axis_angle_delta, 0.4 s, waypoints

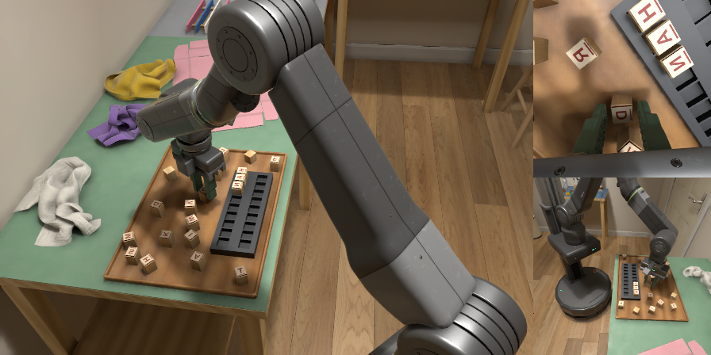R 639 62 839, 0 0 -100, -97 -23 0, 32. Base. Camera -50 338 1552, 61 -39 -69, -58 -82 -5

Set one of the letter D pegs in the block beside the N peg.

position: 0.0 0.0 -0.5; gripper: 0.0
